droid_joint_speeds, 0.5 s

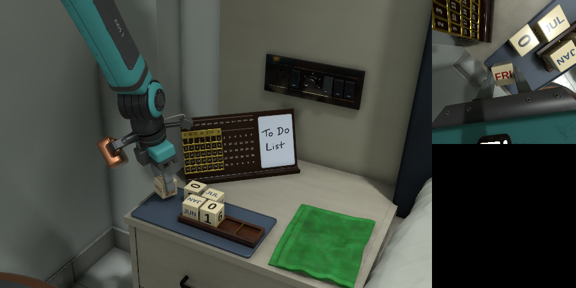R joints 18 17 135 -17 17 -143, 585 -189 49, 16 -14 -98, -64 -77 1, 39. Camera -389 -588 706, 85 24 -47, 28 -96 1

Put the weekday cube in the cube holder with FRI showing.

[-0.07, -0.04, 0.07, -0.34, 0.27, 1.82, 1.00]
